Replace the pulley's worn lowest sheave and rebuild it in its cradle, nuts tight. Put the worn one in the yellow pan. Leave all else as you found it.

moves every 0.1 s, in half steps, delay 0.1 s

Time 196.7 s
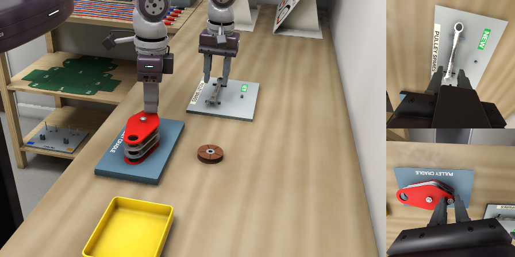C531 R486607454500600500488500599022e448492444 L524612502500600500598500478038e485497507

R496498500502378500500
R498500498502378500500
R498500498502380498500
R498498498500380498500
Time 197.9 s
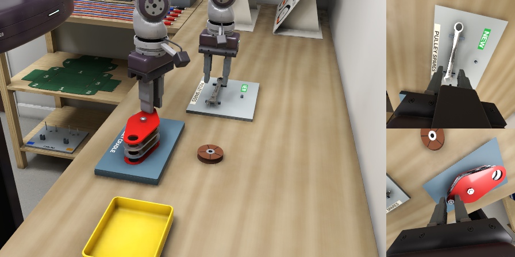C531 R486607454500600500446500416022e448492444 L524612502500600500598500478038e485497507

hold
hold
hold
R498498498500506500478
R498498498500514500500
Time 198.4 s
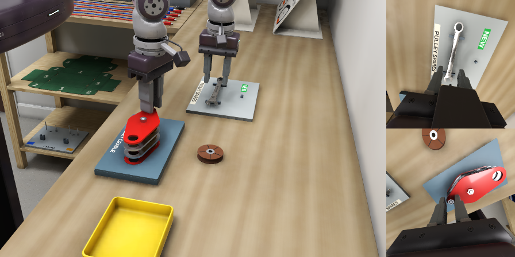C531 R486607454500600500446500416022e448492444 L524612502500600500598500478038e485497507

R498498500500534500500
R498500500500558500500
R498500500500586500500
R498500500498610500500
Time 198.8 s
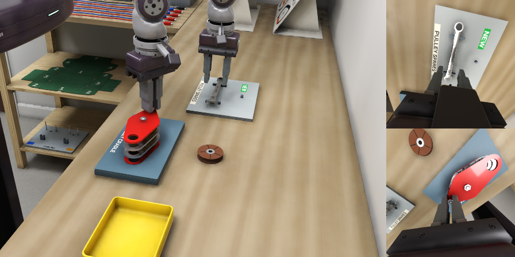C531 R486607454500600500422500437012e448492443 L524612502500600500598500478038e485497507

R498500500498622500500
R500500500500622500500
R500500500500622500500
R500500500498622500500
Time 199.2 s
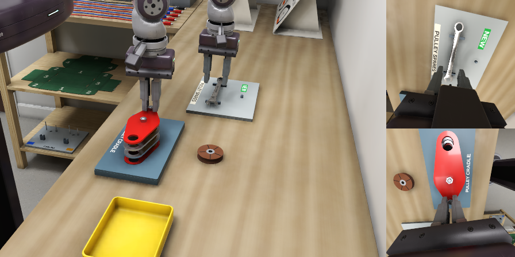C531 R486607454500600500402500520012e448492443 L524612502500600500598500478038e485497507

R500500500498622500500
R500500500498620498500
R500500500498622498500
R500500498498622498500
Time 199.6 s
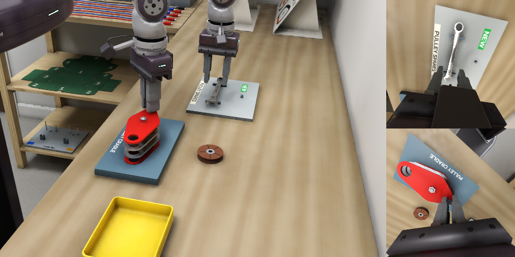C531 R486607454500600500455500589012e448492444 L524612502500600500598500478038e485497507

R502500498498622500500
R500500498498622500500
R500500498498622498500
R500500498498622498500
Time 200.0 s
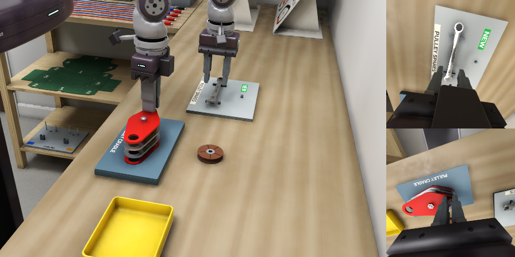C531 R486607454499600500541500591012e448492444 L524612502500600500598500478038e485497507

R500500498498622500500
R500500498498622500500
R498500498498622498500
R498500498498622498500
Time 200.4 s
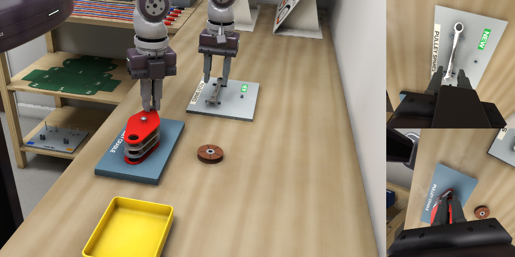C531 R486607454499600500597501524012e448492444 L524612502500600500598500478038e485497507

R498500498498622500500
R498500498498622502500
R498500498498622500500
R498500498498614500500
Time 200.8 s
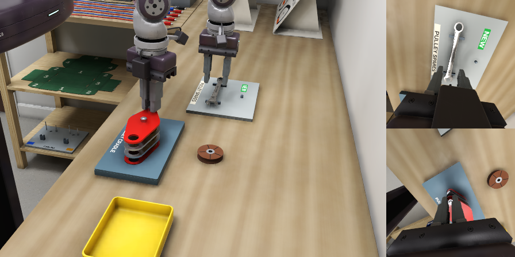C531 R486607454500600500579500439012e448492444 L524612502500600500598500478038e485497507

R498500498500570500500
R496500498500526500500
hold
hold
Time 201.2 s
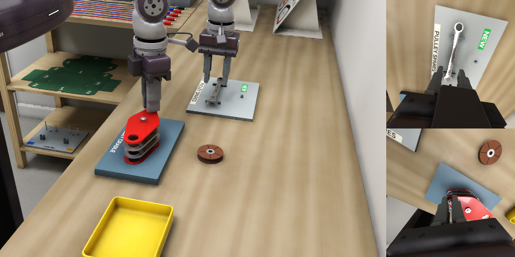C531 R486607454500600500546500411012e448492443 L524612502500600500598500478038e485497507

R498500498500498502510
R498500498500494502500
R498498498500486500500
R498498500500478500500
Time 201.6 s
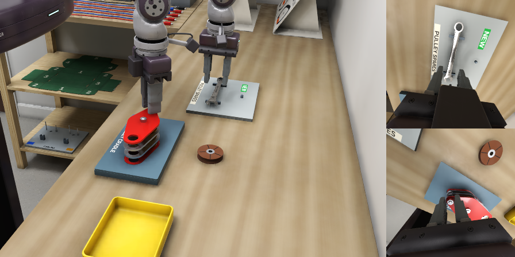C531 R486607454500600500549500413022e448492444 L524612502500600500598500478038e485497507

R496498500500466500500
R496498500500450500500
R498498500502420500500
R498498500502394500500
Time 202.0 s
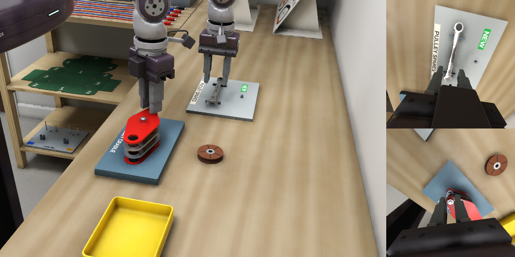C531 R486607454500600500574500432022e448492444 L524612502500600500598500478038e485497507

R498498498502382500500
R496498498502378500500
R498498498502378500500
R498498500500378500500
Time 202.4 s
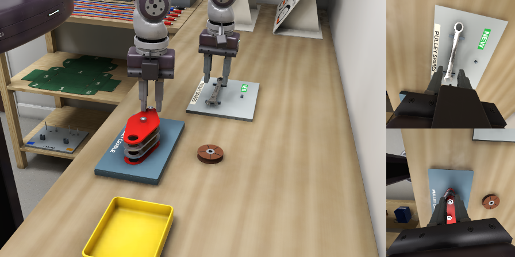C531 R486607454499600500599501512022e448492444 L524612502500600500598500478038e485497507

R498498500500378500500
R496500500502378500500
R498500498502380500500
R498498498502380500500
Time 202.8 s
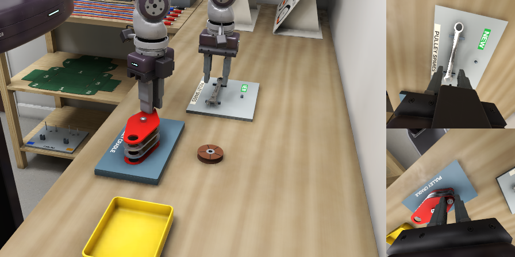C531 R486607454500600499552501585022e448492444 L524612502500600500598500478038e485497507

R498498500502378500500
R496498500502380500500
R496498500502380500500
R498498498500380500500
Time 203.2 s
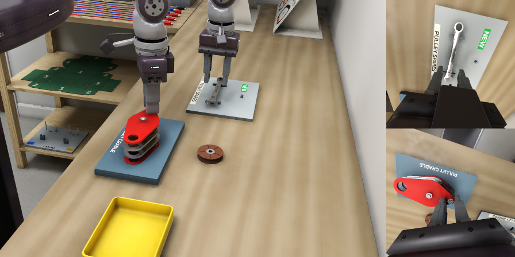C531 R486607454500600500466500594022e448492444 L524612502500600500598500478038e485497507

R498498498500378498500
R498498500502378500500
R498498500502380500500
R498498500502380500500
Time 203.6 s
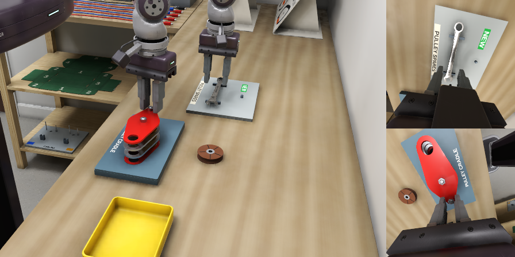C531 R486607454500600500405500532022e448492444 L524612502500600500598500478038e485497507

R496498498500378500500
R496498498500378498500
R496500500502380498500
R498498500502386500500
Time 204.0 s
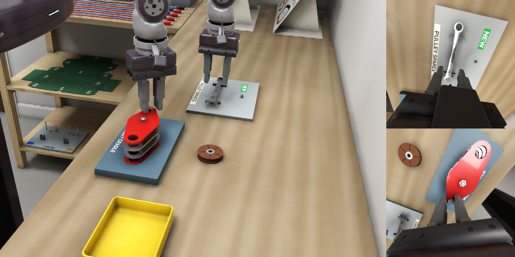C531 R486607454500600500416500446022e448492444 L524612502500600500598500478038e485497507

R498498498500428500500
R498498498500474500500
hold
hold
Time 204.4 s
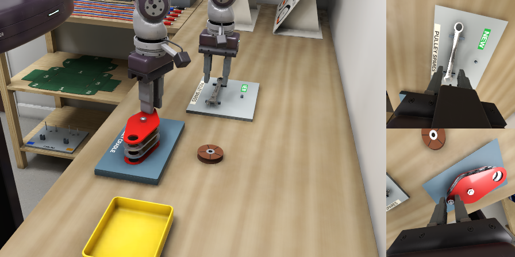C531 R486607454500600500447500415022e448492444 L524612502500600500598500478038e485497507

R498498500500506500478
R498498500500516500500
R498498500500536498500
R498498500500558498500
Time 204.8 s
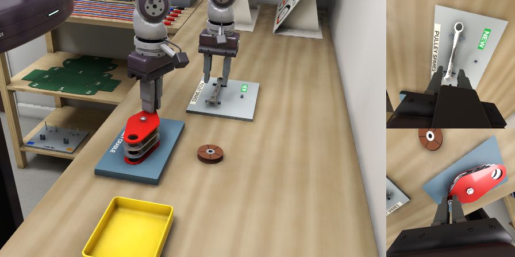C531 R486607454500600500440500420012e448492444 L524612502500600500598500478038e485497507

R498498500500586500500
R498498500498610500500
R498498500498620500500
R498498500498620500500
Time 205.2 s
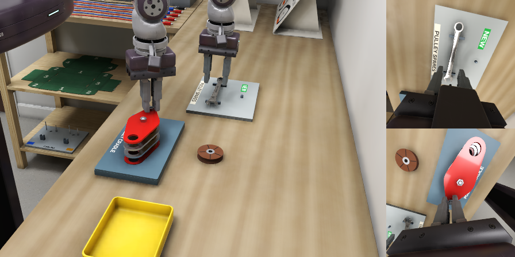C531 R486607454500600500403500476012e448492443 L524612502500600500598500478038e485497507

R500498500500620500500
R500498500498622500500
R500500500498624500500
R500500500498622500500
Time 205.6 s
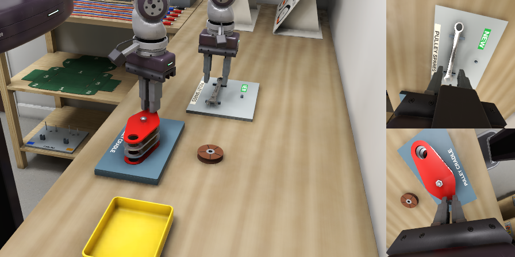C531 R486607454500600500421500561012e448492444 L524612502500600500598500478038e485497507

R500500500498620498500
R500500498498620498500
R500500498498622498500
R500500498498622498500
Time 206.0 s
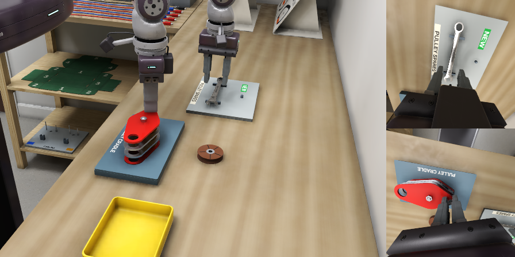C531 R486607454500600500498500600012e448492444 L524612502500600500598500478038e485497507

R500500498498620498500
R500500498498622500500
R498500498498620500500
R498500498498622498500
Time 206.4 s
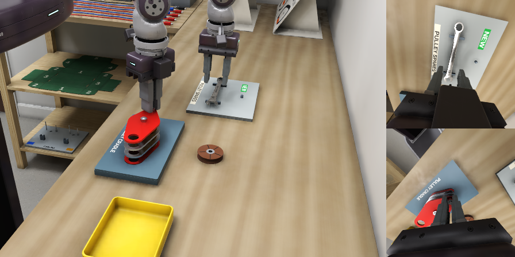C531 R486607454499600500577501564012e448492444 L524612502500600500598500478038e485497507

R498500498498620498500
R498500498498624500500
R496500498498624500500
R496500498498620500500
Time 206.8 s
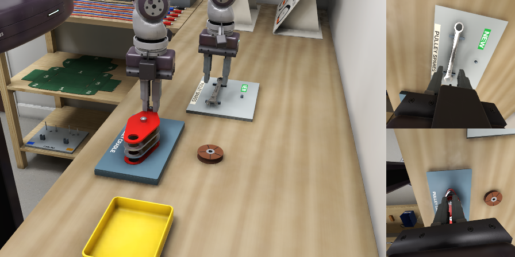C531 R486607454500600500598500479012e448492444 L524612502500600500598500478038e485497507

R496500498498620502500
R496500498500614502500
R496498498500572500500
R496498498500526500500
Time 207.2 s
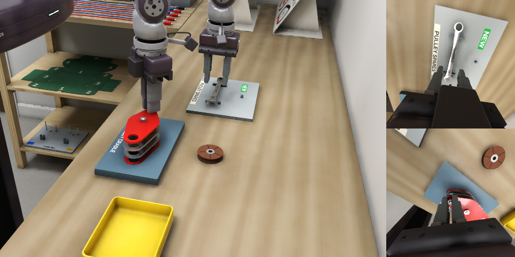C531 R486607454500600500550500414012e448492444 L524612502500600500598500478038e485497507

hold
hold
R496498500500496500510
R496498500500494500500
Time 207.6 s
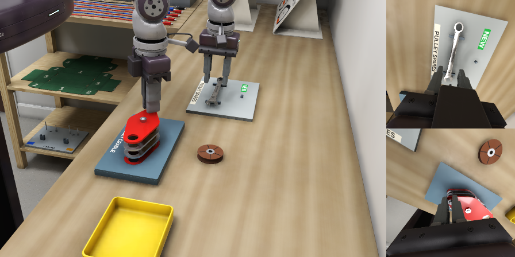C531 R486607454500600500546500411012e448492444 L524612502500600500598500478038e485497507

R496498498500488500500
R498498498500480500500
R498498500500466500500
R498500500500448500500
